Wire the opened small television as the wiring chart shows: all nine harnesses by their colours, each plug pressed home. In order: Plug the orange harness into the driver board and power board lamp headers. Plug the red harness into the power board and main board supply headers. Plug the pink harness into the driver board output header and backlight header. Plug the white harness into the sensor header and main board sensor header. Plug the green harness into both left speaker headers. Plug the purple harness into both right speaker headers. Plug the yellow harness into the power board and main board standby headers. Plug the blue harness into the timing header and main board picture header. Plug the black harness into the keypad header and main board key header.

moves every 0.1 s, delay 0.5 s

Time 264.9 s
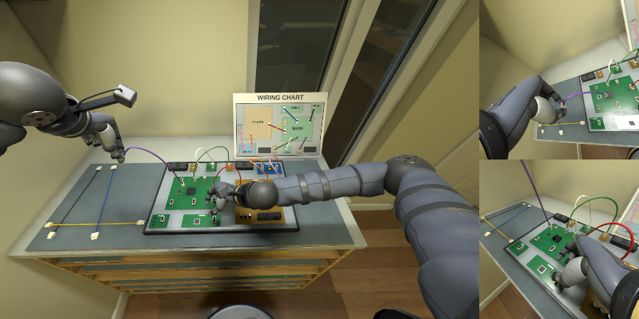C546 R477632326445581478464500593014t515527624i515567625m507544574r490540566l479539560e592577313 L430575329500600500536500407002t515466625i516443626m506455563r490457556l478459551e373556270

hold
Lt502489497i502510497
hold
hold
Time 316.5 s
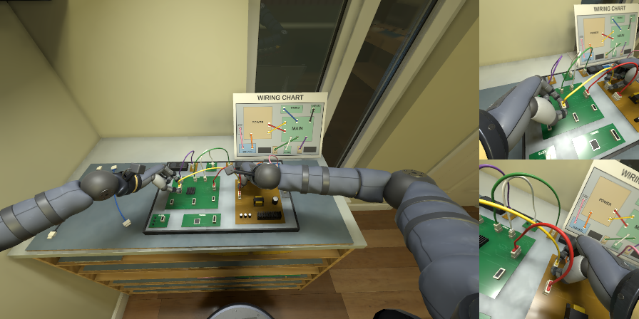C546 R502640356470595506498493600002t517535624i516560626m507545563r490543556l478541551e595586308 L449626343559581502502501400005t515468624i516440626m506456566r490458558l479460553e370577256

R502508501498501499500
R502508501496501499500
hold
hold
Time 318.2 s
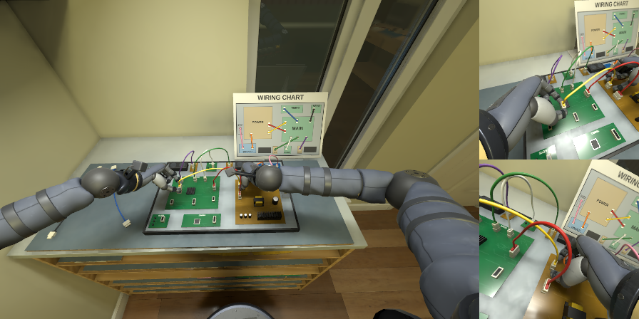C546 R505637355471596506499494600017t515524624i515570625m507544574r490541563l479539559e597583307 L450626343555583498502496400005t515468624i516440626m506456566r490458558l479460553e371577258

R502503464497500506500 L534514498498500503500
R501506469497500508500 L527513498499500502500
R500506478498499506500 L516510499
R499505487498499504500 L509506500500500501500
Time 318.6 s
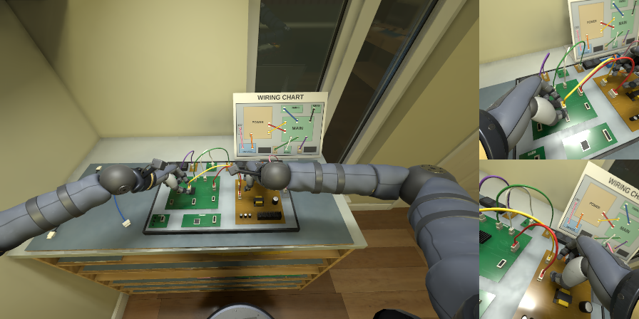C546 R508631346474596504499496600016t515525624i515569625m507544574r490541565l479539560e602579306 L461629342551586494502492400005t515468624i516440626m506456566r490458558l479460553e378583268

R499503494 L504503500
hold
hold
hold
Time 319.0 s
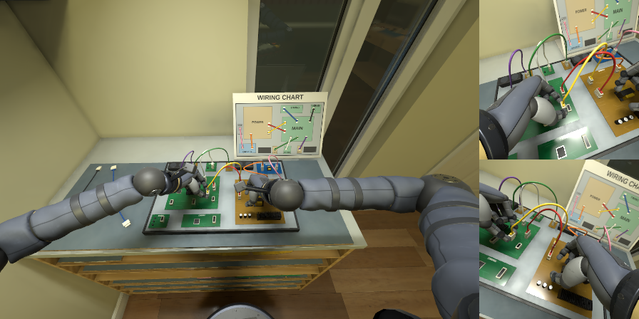C546 R508633331464593500498499600016t515525624i515569625m507544574r490541566l479539560e606583300 L474635341548588492503489401005t515468624i516440626m506456566r490458558l479460553e385589275

L500506500499500503500
L500511500498500505500t501493498r500500501
L500509500498500504500
L501505501
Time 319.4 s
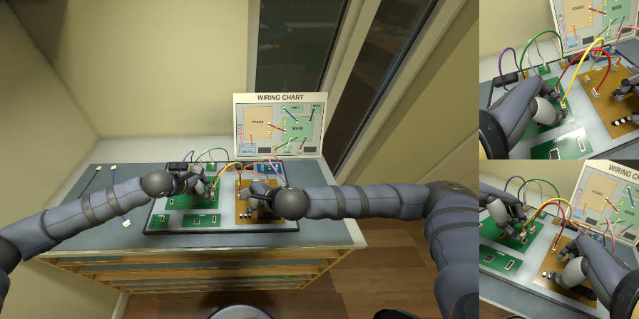C546 R508633329463593499498500600016t515525624i515569625m507544574r490541566l479539560e607584299 L475636341547588492503489401005t515468624i516440626m506456566r490458558l479460553e386590275

L502503501
L502503502500499500500t500491497i501507498r500500499
L502503503502498499500t500490497i501508498m500500499r500500498l500499499
L502503502504497497500t500489497i501509497m500500498
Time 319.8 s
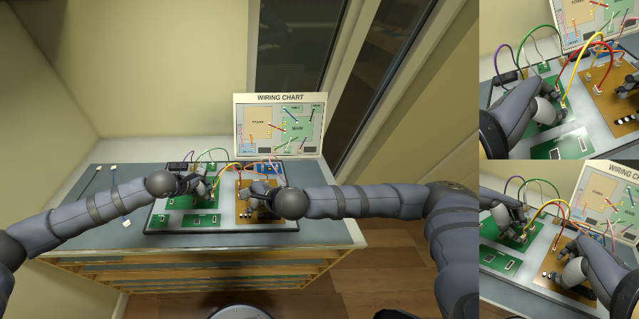C546 R508633329463593499498500600016t515525624i515569625m507544574r490541566l479539560e607584299 L475639342543590490503487401005t516468624i516441626m506456566r490458559l479460553e388590277

L500502500506500494500t500488497i502512497r499499498l500499499
L498502499507503493500i502512496m500499498l500499499e490501487
L497503499508503492500t500487496i502513496
L496503498507501492500r500500499l500500499
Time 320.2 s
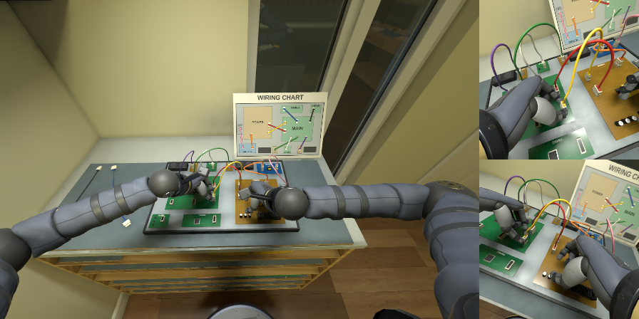C546 R508633329463593499498500600016t515525624i515569625m507544574r490541566l479539560e607584300 L476640343543590491505488401005t516468624i516441626m506456566r490458558l479459553e389591277

L496503497506499496500i502512496
L497503497504499502500
L499502498501501508500
L501502499498502514500
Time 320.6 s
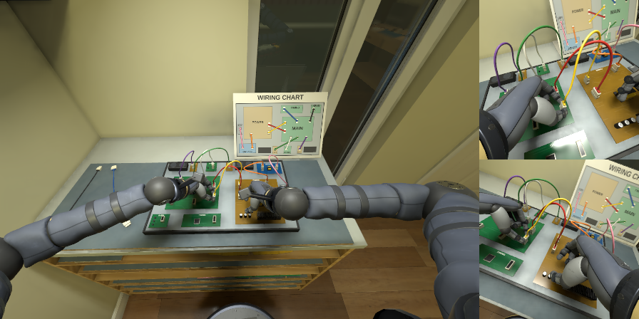C546 R508633329463593499498500600016t515525624i515569625m507544574r490541566l479539560e607584300 L476640343552585499502498400005t516468624i516442626m506455563r490457557l478458551e386593272

L503502500496500517500
L505502501495499516500
L503503500497499511500
hold
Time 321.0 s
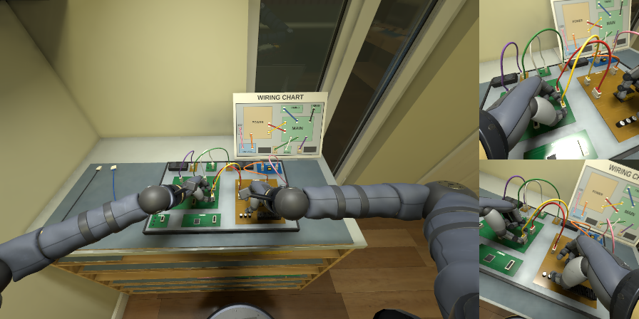C546 R508633329463593499498500600016t515525624i515569625m507544574r490541566l479539560e607584300 L475640342548587504501503400004t516467624i516441626m506455563r490457556l478458551e384594269

hold
hold
L499504499502498500500t500480493i503521491
L499504498506497500500t501473489i505528487
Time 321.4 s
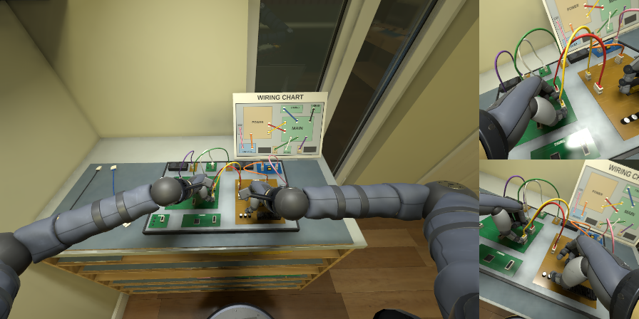C546 R508633329463593499498500600016t515525624i515569625m507544574r490541566l479539560e607584300 L476640342532595500502500400004t516467624i516441626m506455563r490457556l478458551e389593277

L498505497509501501500
L498506498510505501500
L498507499504503501500
L499508500498499501500
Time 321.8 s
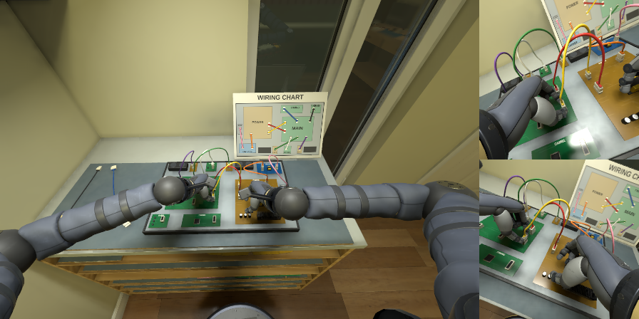C546 R508633329463593499498500600016t515525624i515569625m507544574r490541566l479539560e607584300 L476640342532595502503501400004t516467624i516441626m506455563r490457556l478458551e390593277

L500507500497498500500
L499507500
hold
hold
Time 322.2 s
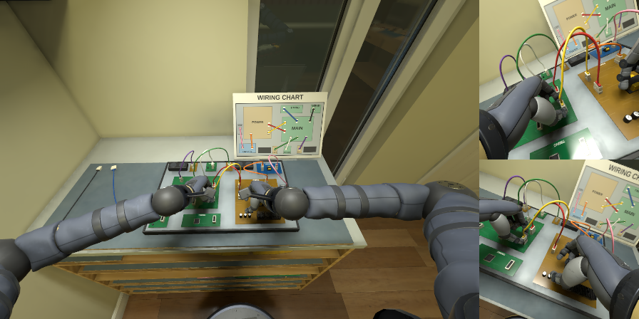C546 R508633329463593499498500600016t515525624i515569625m507544574r490541566l479539560e607584300 L476640342531594511500512401004t516467624i516441626m506455563r490457556l478458551e389595274

L498507500501499501500t502467484i507534482
L498507500502499501500t502465483i507535480
L498507501497500501500e500497503
L499508502493500500500e501493507
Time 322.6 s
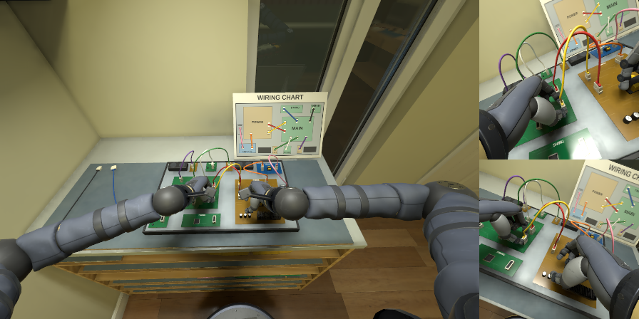C546 R508633329463593499498500600016t515525624i515569625m507544574r490541566l479539560e607584300 L476640342532594510502510401003t516467624i516441626m506455563r490457556l478458551e389595274

L498509501498500501500
L497509499504500501500
L498509500500499501500
L499509501493499501500
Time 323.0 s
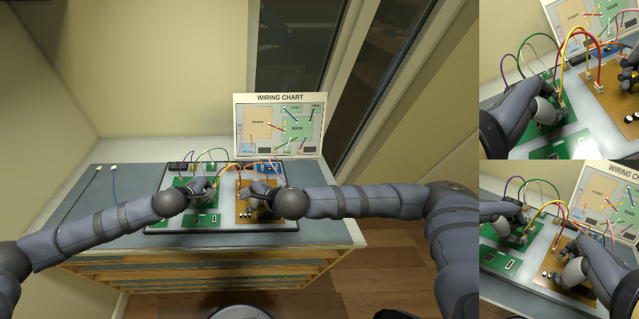C546 R508633329463593499498500600016t515525624i515569625m507544574r490541566l479539560e607584300 L476640342532594510502510400003t516466624i516442626m506455563r490457556l478458551e389595275

L499509502496500501500
L498508500501500500500
L498507499502500500500
hold
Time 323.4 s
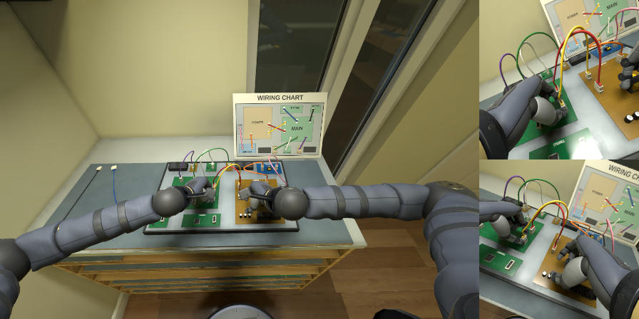C546 R508633330463593499498500600016t515525624i515569625m507544574r490541566l479539560e607584300 L475641342532594511502511401003t516466624i516441626m506455563r490457556l478458551e389595275

hold
Rt500497500i500503500 L499504500t501481493i503519492
R500500501 L500501499t500499500i500500501
R500499501 L500500500t500502500i500499500
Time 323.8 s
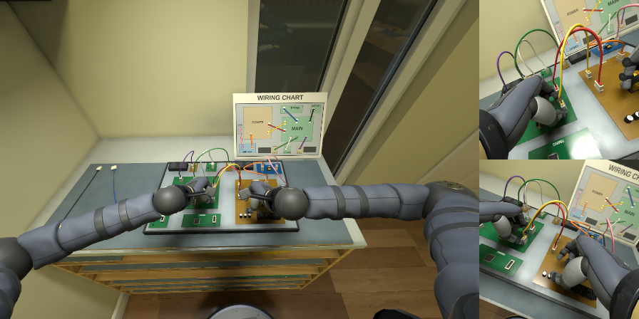C546 R508633329463593499498500600016t515525624i515569625m507544574r490541566l479539560e607584300 L476642342532594510502510400003t516466624i516441626m506455563r490457556l478458551e389595275

R500497501 L500500500t500503500i499499499
R500497500 L497496500t500504500i500498499
R500497500 L494491499t499507500i499492499m500500502r500501502l500501501
R500496500 L490481499501501501500t499505500m500502506r500503503l501503503
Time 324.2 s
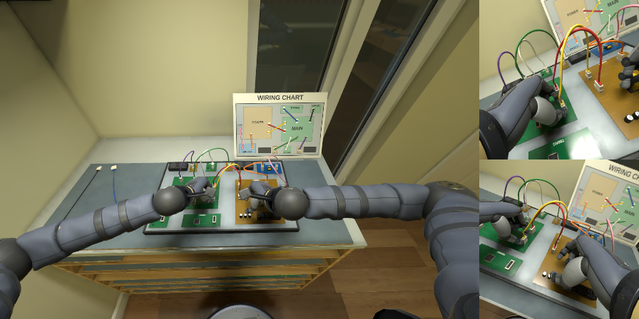C546 R508633329463593499498500600019t515523624i515571625m507544574r490541566l479539560e607584300 L476641341532594509502509400004t516467624i517440626m506455563r490457556l478458551e389595274

R500496500500499501500 L488473499501501502500i499495500m500501504r500502506l501502505
R500496500 L489464500501502504500i499499500m500502505e490477505
R500497500 L493457500502504506500m500502504r500500503e492474509
R501497500500499501500 L496453500503505507500t500500501m500501504r500500502l500500502e495473511
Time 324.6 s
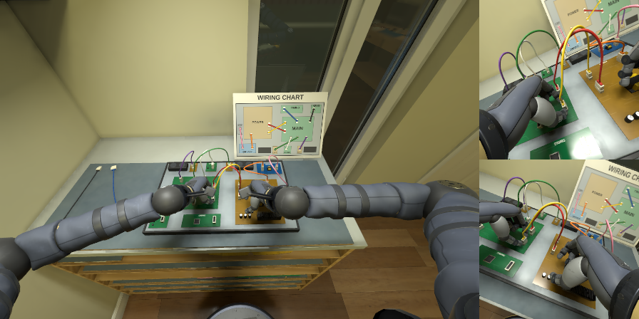C546 R508632329463593499498500600021t515522624i515572625m507544574r490541566l479539560e607583300 L474640341531595509502509400011t516472624i516436626m506455563r490458556l478459551e388594274

R500497499 L497452500503505508500t500502501i500499500r500500502
R500496500 L497455500503505508500m500499502r500500502l501500502
R500497500 L498461500502505507500r500500502l501500502
R500498500 L498473500501503505500m500499502r500500502
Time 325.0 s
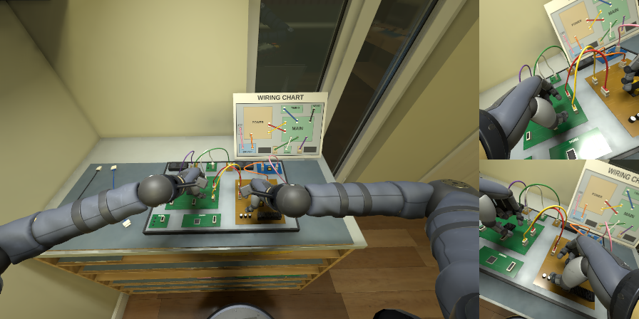C546 R508630329462592498497500600021t515522624i515572625m507544574r490541566l479539560e608582300 L470622341525596511497512401015t515475624i515431625m506458571r490460562l478461556e384585275

L499483500501502503500l500500501
R500499500500499501500 L500492500
hold
R500500499500500500500
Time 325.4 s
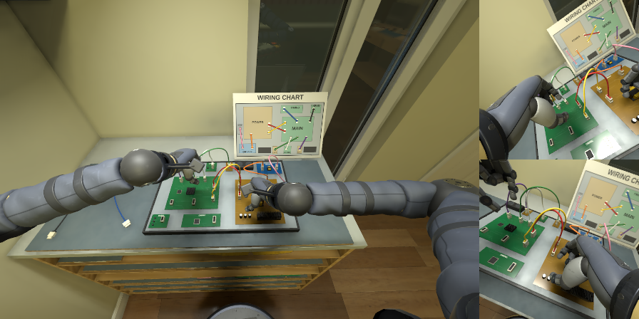C546 R508629329461592498496500600021t515522624i515572625m507544574r490541566l479539560e609581300 L468606341516598513490515402018t515476625i515430625m506457573r490460565l479461558e383575280

hold
hold
B500500499
B500500490
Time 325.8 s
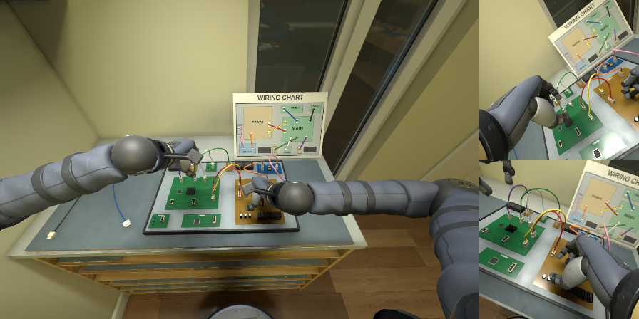C546 R508629329460592498495500600021t515522624i515572625m507544574r490541566l479539560e609581299 L468601341514598514487516402018t515477625i515430625m506457574r490460566l479461559e383572281

R500500500 B500500473
B500500455
R503500500 L503500500 B500500443
B500500439
B500500443
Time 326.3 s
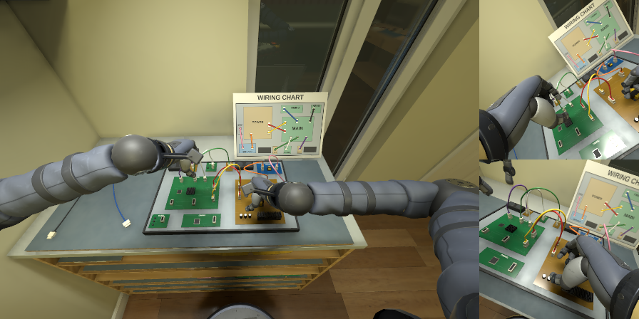C546 R508629329461592498496500600021t515522624i515572625m507544574r490541566l479539560e609581299 L468601341514598514487516402018t515477625i515430625m506457574r490460566l479461559e384572281

B500500453
B500500468
R498500500 B500500486
L498500500
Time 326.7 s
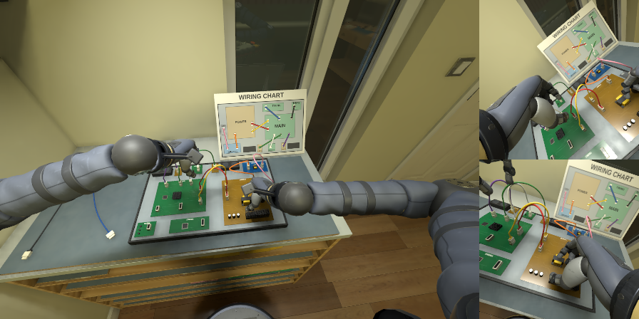C546 R508629329461592498496500600021t515522624i515572625m507544574r490541566l479539560e611581296 L468601341514598514487516402018t515477625i515430625m506457574r490460566l479461559e385572284

R498500500
hold
hold
hold
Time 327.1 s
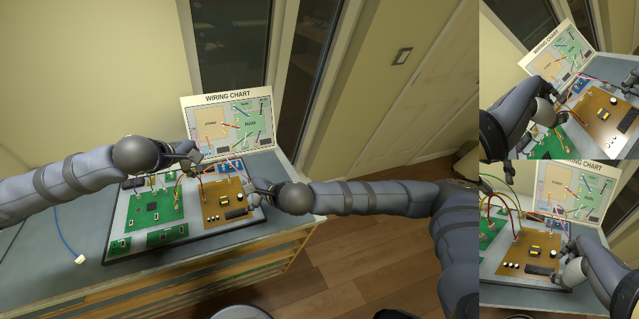C546 R508629329460592498496500600021t515522624i515572625m507544574r490541566l479539560e609581299 L468601341514598514487516402018t515477625i515430625m506457574r490460566l479461559e383572282

R501501501500499501500 L497496502
R500502502500497503500 L491491506500500499500
R500503503499494505500 L483485510500501498500
R501505504498492507500 L475481513500501498500
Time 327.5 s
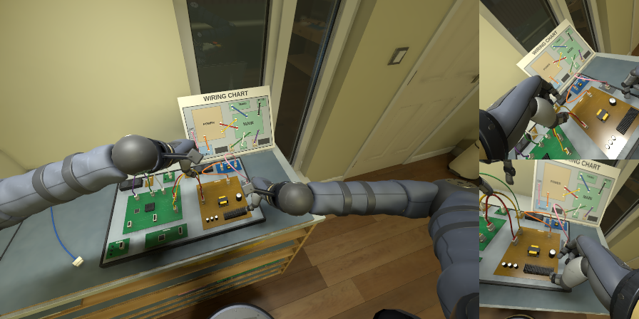C546 R508629329461592498496500600021t515522624i515572625m507544574r490541566l479539560e609581299 L468601341514598514487516402018t515477625i515430625m506457574r490460566l479461559e383572281

R502506506498490509500 L466483513500502499500
R502506507499489510500 L459490510501504500500
R501505506499490509500 L454501505503506502500
R501504505499493506500 L451511500503507505500
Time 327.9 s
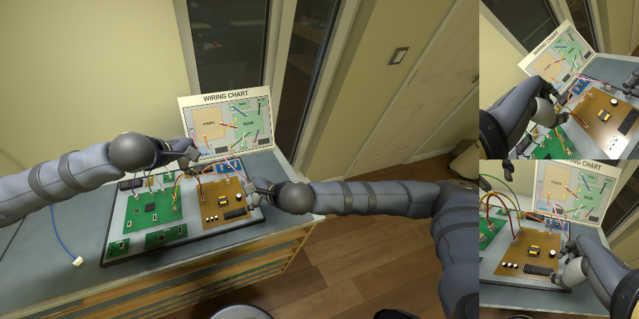C546 R508630330457590495491501600021t515522624i515572625m507544574r490541566l479539560e611581297 L464598344515598514487516402018t515477625i515430625m506457574r490460566l479461559e381570279

R501502504500496503500 L449517497503507506500
R500501503 L449518497503507506500
R500500502 L449518497503507506500e486490463
R500500501500501499500 L449518497503508506500
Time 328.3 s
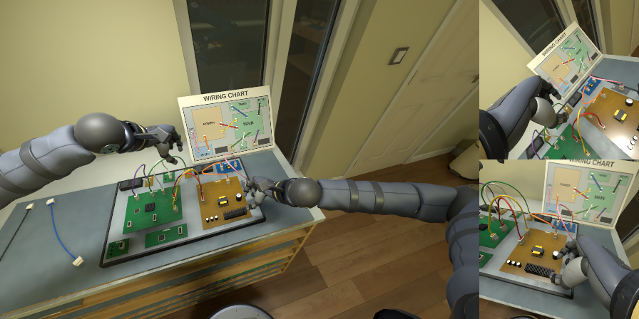C546 R508632332448584487477501597021t515522624i515572625m507544574r490541566l479539560e616579293 L450593348516598514483517403018t515477625i515430625m506457574r490460566l479461559e373567268

R501500501 L449517497503508506500
R500499501500501499500 L450518497502508506500
R500499502500501499500 L449518497502508506500
R500499502500501499500 L449518497503508507500
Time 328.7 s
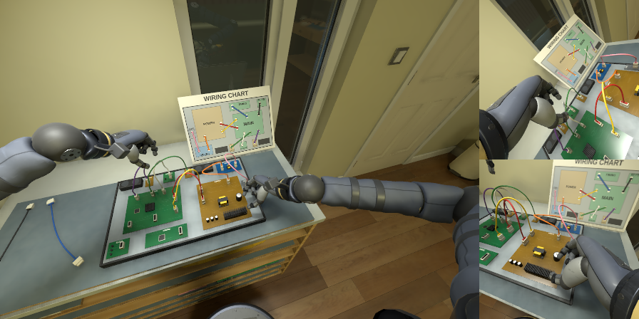C546 R508632334445582484472500596021t515522624i515572625m507544574r490541566l479539560e617578293 L425601347508598518469519407018t515477625i515430625m506457574r490460566l479461559e366564251

R500500502501501498500 L449518497503507507500
R500500501 L449518497502507507500
R500500501500501499500 L450518496502508507500
R501500501500501499500 L450518496502508507500
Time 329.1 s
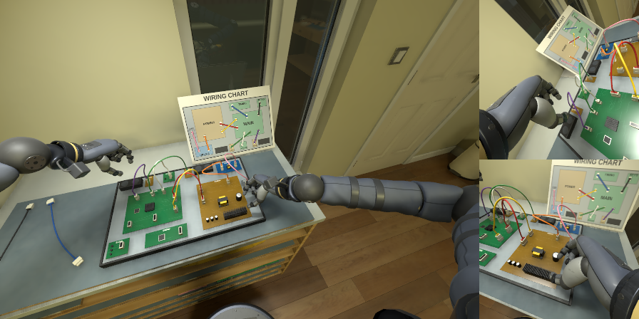C546 R508632334446583485473500596021t515522624i515572625m507544574r490541566l479539560e616578293 L405608346503598520458519411018t515477625i515430625m506457574r490460566l479461559e363562241

R500499501500501499500 L449518497501508507500
R500499502500501498500 L449518497501508507500
R500500502 L450518497502508508500
R500500501501501499500 L450518497502507508500e503508513
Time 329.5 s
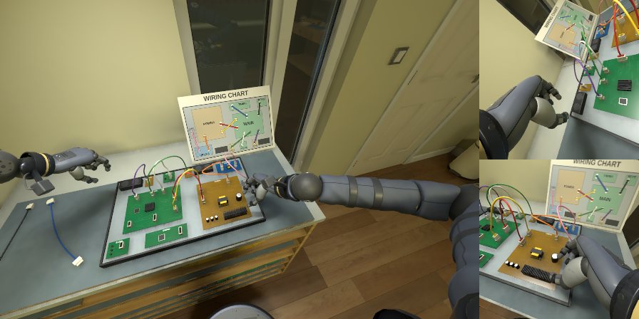C546 R508632335448584486475500597021t515522624i515572625m507544574r490541566l479539560e616578294 L383616345495597524447518417018t515477625i515430625m506457574r490460566l479461559e363562237

R500500501501501499500 L449518497501507508500
R500500501500501499500 L450517498501507508500
R501500502500501499500 L452519497501507508500
R500499502500501499500 L456518497503506509500
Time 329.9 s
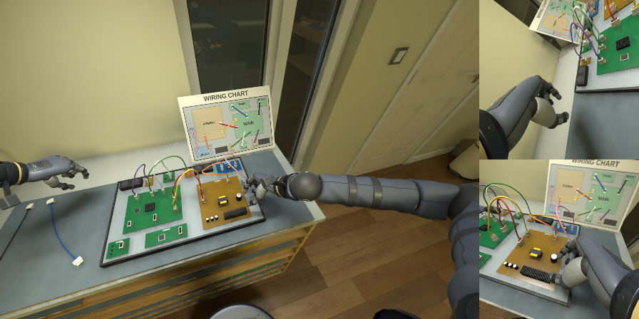C546 R508632336449585487476501597021t515522624i515572625m507544574r490541566l479539560e615578295 L357624343488595527435513425018t515477625i515430625m506457574r490460566l479461559e364565239

R500499501500500499500 L466516497505505510500
R500500501500500499500 L476514496507503511500
R502501503500499501500 L486513496510501512500
R502500504499498504500 L493512496512501512500
